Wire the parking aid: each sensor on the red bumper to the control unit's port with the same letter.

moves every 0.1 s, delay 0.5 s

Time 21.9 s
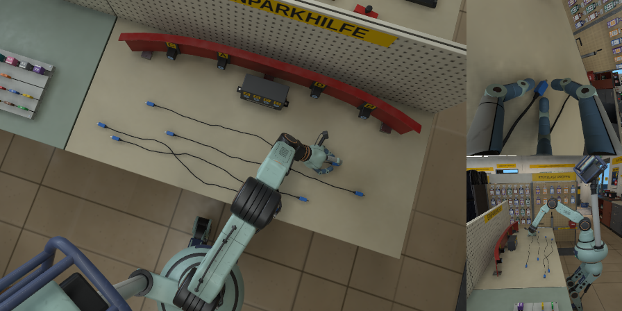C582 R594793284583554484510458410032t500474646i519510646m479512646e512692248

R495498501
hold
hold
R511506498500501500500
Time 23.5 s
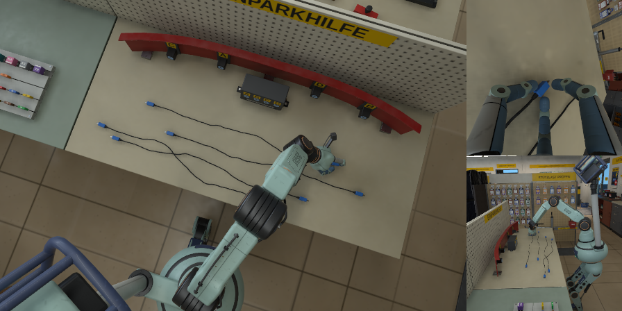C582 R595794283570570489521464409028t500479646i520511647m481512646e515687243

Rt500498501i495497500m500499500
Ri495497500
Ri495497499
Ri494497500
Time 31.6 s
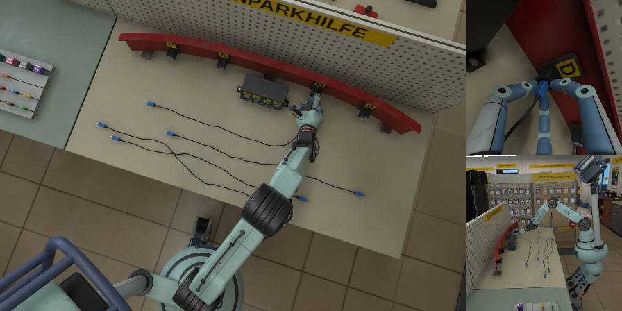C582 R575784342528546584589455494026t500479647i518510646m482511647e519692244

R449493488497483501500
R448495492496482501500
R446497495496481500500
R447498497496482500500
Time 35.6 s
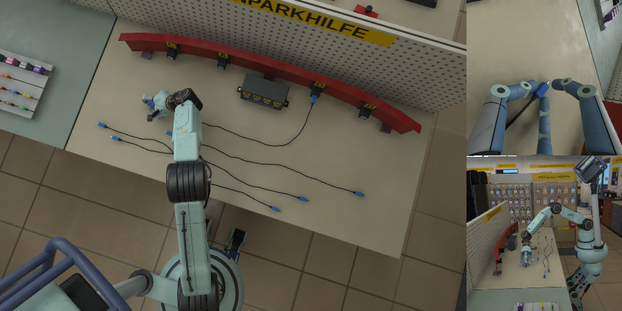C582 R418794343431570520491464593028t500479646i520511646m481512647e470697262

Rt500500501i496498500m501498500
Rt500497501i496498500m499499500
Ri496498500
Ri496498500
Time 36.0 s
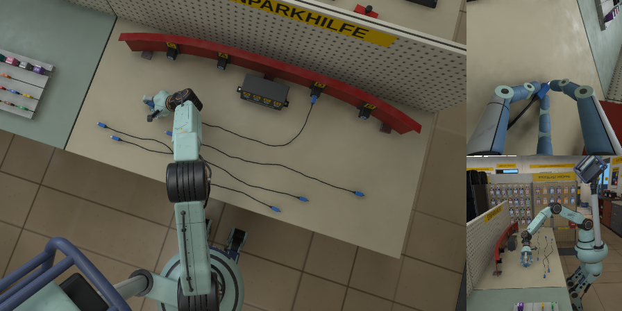C582 R418794343431570520491464593019t500484645i516509646m485510646e469697262

Ri496497500
Ri496497500
Ri496497500
Rt500501499i496498497m504497498
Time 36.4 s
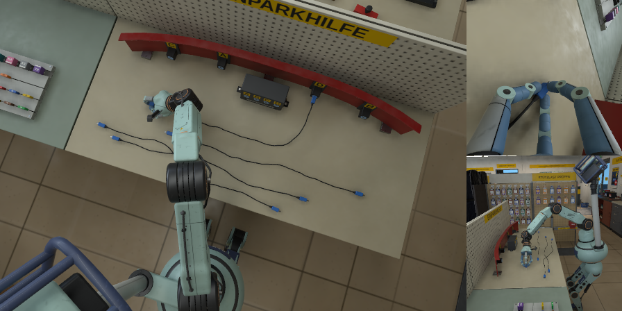C582 R418794343431570520491464593014t500486646i512507646m486509647e469697262

Rt500504498i493496495m507495496
R500501500
R501497500
R501493500t500504499i492496496m506496497
R501488500t500505498i494497497m508495496
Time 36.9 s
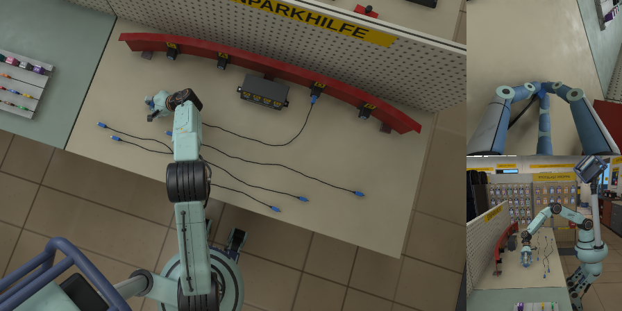C582 R418794343431570521491464593012t500485646i508504647m486509647e469697262

R500484499t500507497m509494495
R500483499t500508496m509493495
R500486500i496498498m509492495
hold
hold
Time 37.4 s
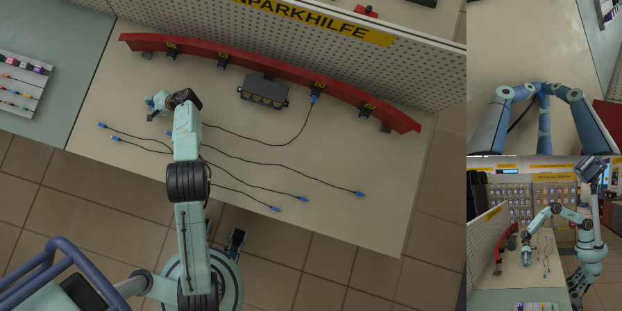C582 R418793343432570521491464593007t500485645i505502644m487508646e470696261

hold
R516494496500507501500t500512494i492495495m514488491
R533488491501514503500i491495494m515487490
R541488488502517503500t500513493i491494494m515487489
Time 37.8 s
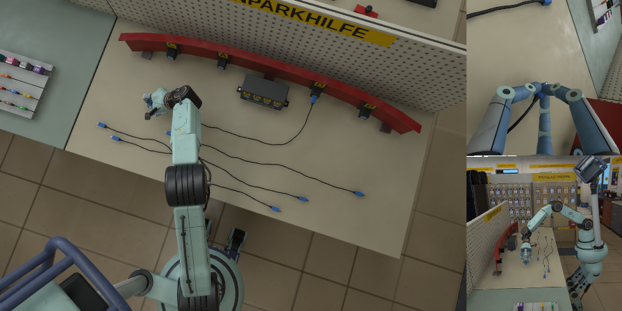C582 R418786343432570521491464593006t500486645i504502644m488508646e470692259

R543493488501518503500t500514493
R543497489501518503500i491495494m515486489
R543498489502517503500
R542498489502517503500
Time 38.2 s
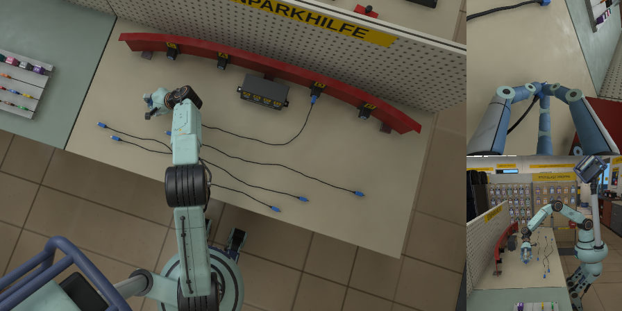C582 R420785342432570523495464593006t500486645i504502644m488508646e471690258

R543498489502518502500
R543498489502518502500
R543499490503517502500t499514492i492495495m515485488
R544500490503517502500t499514492
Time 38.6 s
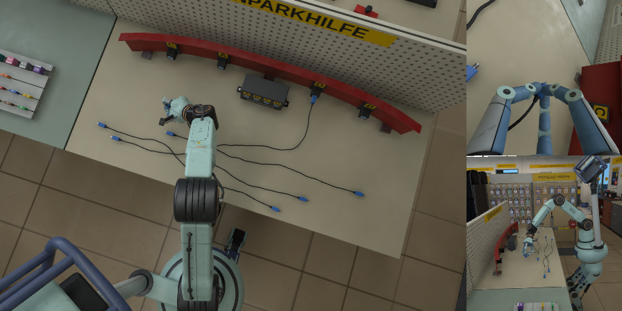C582 R439782338438566542522462590005t500487645i503501644m488508645e478679249

R543500490503518502500t499514492i493495495
R542499491503518502500t499514492i493496496m515484488
R542500491503518501500t499515491i492495495m516484487
R543500492503518501500t499515492i494496496m515484488
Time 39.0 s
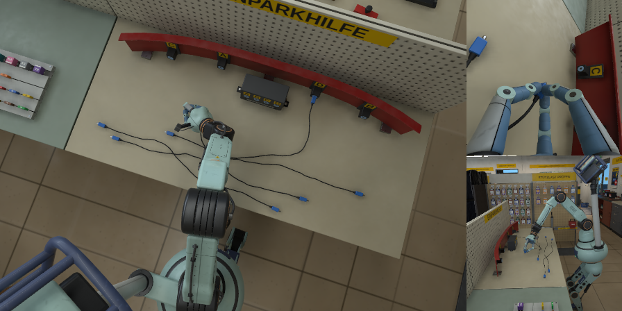C582 R458781333449562560545461580005t500487645i503501644m488508645e484674243

R542500492503517501500t499517491i492495495m518483486
R542501493503517500500t499515491i494496496m516484487
R542501494504518500500t499517490i492495495m518483485
R542502494504518500500t499519489i490494493m520481483
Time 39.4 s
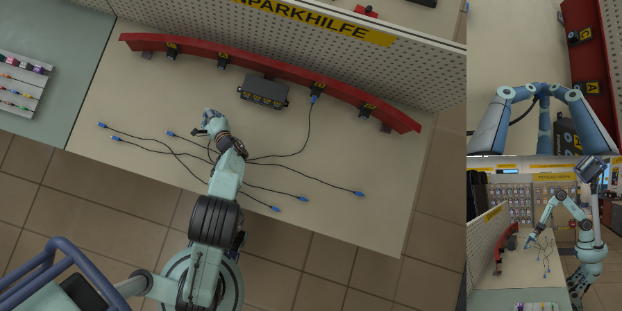C582 R477780329464557574566459563005t500487645i503501644m488507645e489671238

R543502495504518500500t499521487i488493491m522480480
R543502496503518500500t499521487i488493492
R543503497503518500500t499521487i489493492
R541503500504517499500t499520488m522480481
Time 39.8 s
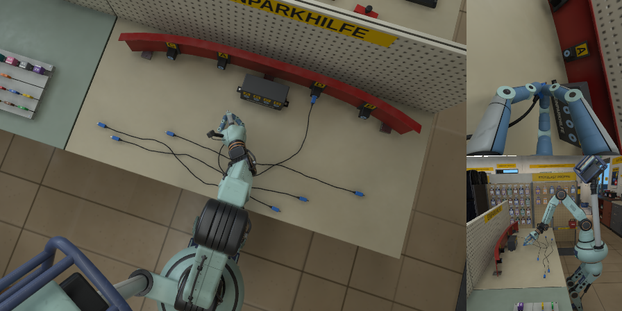C582 R496780326484553583580458542004t500487645i503501644m488507645e493670236

R539504503503516499500t499520488i490493493
R531505508502511499500t499520487
R522505511501506499500t499520487i490494493m522479480
R511503508501503500500t499518489i494496496m519480483
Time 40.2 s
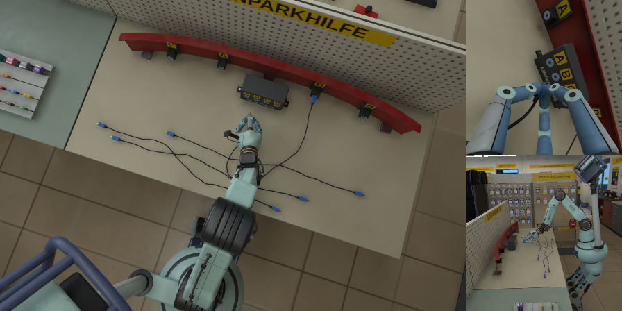C582 R516781324507549587588456517004t500487645i503501644m488507645e496671236

Rt499514492i498498499m514483488
Rt499515492m515482487
R500500500t499516491
R500500501t499517490m516482486
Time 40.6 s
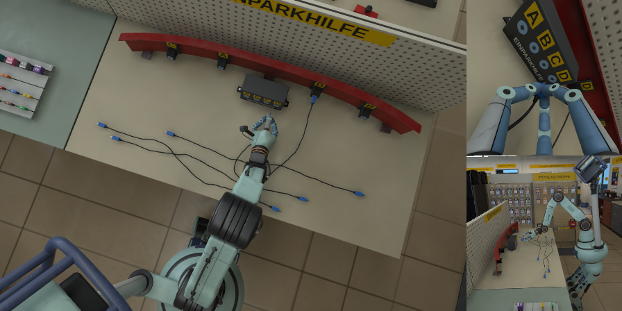C582 R533783325526545586589455496004t500487645i503501644m488507645e500675240

R502500506499500500500t499517490
R504500510498500500500t499517490
R504501510t499517490
R502501507t499517490
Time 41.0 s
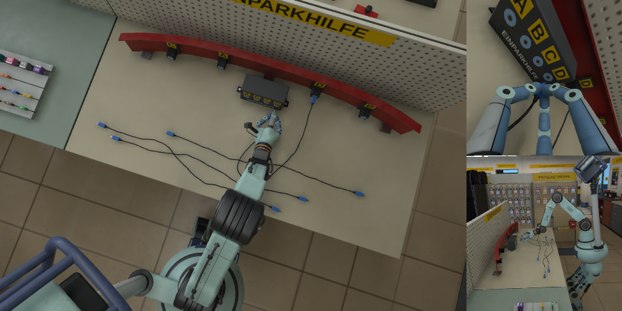C582 R536783327528544585589455493005t500487645i503501644m488507645e501677241

R501500505t499517490
R501499505t499517490
R501499505t499517490
R502500505t499518489i496497498m518481484
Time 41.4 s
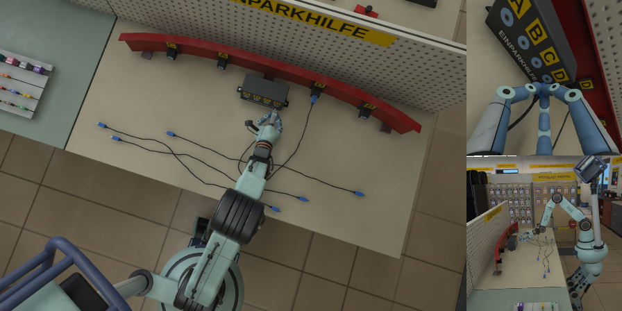C582 R536783328528545585589455494005t500487645i503501644m488507645e501677241

R502501506t499520488i494496496m520480482
R502501507t499521487i492495494m523479479
R502501508t499520488i492495495m522479480
R503502508t498520488m521479482
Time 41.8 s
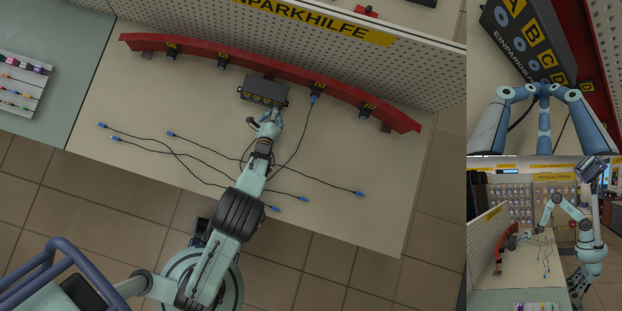C582 R537784331528546584589455494004t500487645i503501644m488507645e501678242

R503502508t498520487i493496496m521479481
Rt498520487
Rt500518491i481489484m523487484
hold
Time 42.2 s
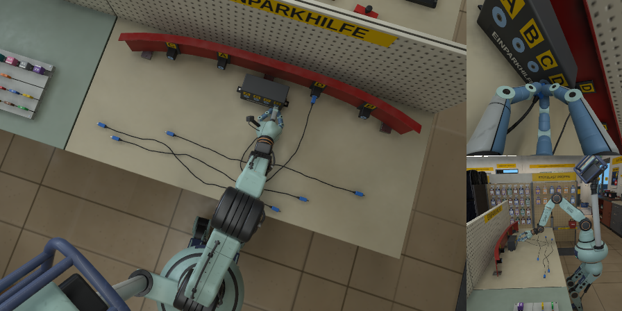C582 R537784332528546584589455494004t500487645i503501644m488507645e501679243

R502502506
R501503502t500518490i483491486m522485484
R500503500t500514493i487493490m517488489
Rt500505498i495497497m506495497
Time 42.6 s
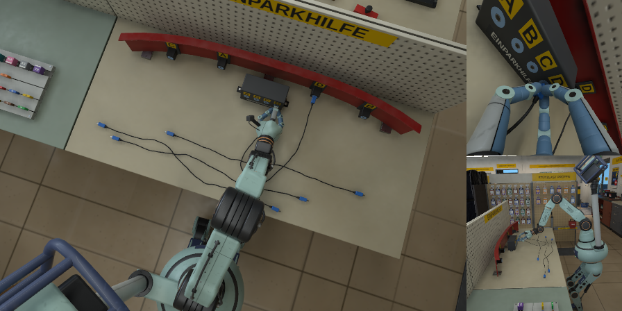C582 R538784333528546584589455494004t500487644i503501644m488507645e501679243

Rt500499500i501500500m499500500
Rt500497500i503502500m497501500
R501501501t500495499i505503500m496502499
Rt500493500i515509502m494502500
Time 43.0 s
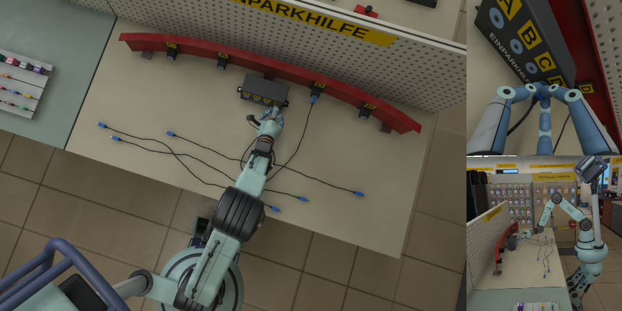C582 R538783333528545585589455494002t500487645i501500642m489508645e501679243

Rt500494501i513508503m494501501
Rt500498502i510506504m497500502
R499501499
R498504494506499498500i503502501
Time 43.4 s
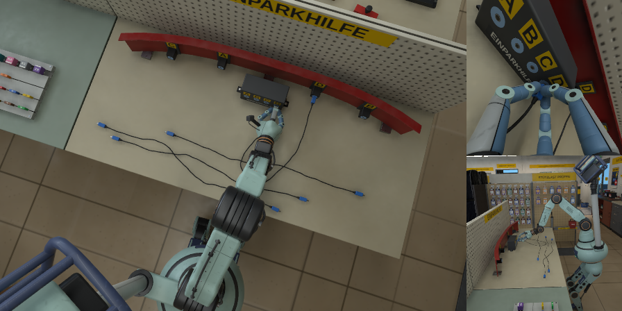C582 R538784333528545585589455494006t500485645i502501642m488510645e501679243

R496507489513499496500
R496508486516499495500
R496507486515499495500
R498504490510500497500
